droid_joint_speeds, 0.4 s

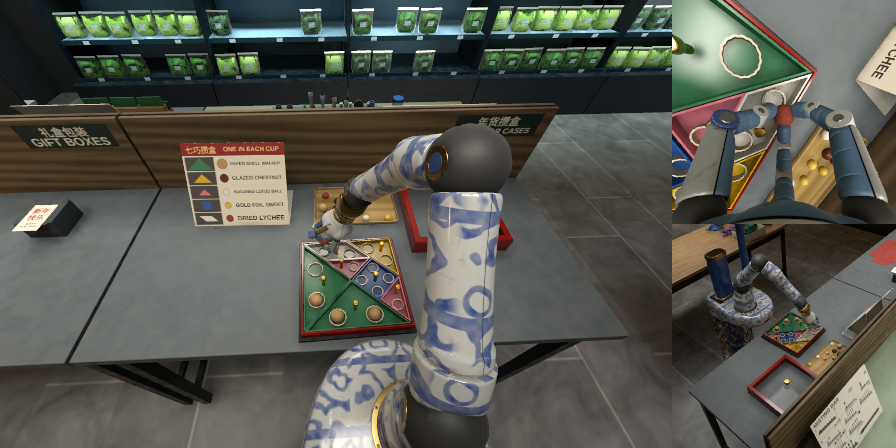R joints 10 37 24 110 10 24 -6, 534 153 74, 16 33 -93, 98 7 20, 19, tips 0 -18 146, 16 8 146, -15 9 146. Torso joints 579. Base. Camera 18 147 750, 65 -3 -76, -5 -100 0

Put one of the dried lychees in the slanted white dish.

[0.02, 0.07, 0.02, 0.03, -0.01, -0.09, -0.06, 0.97, 0.000, 0.000, 0.000, 0.000, 0.000, 0.000, 0.000, 0.000, 0.000, 0.000, 0.000, 0.000, 0.000]
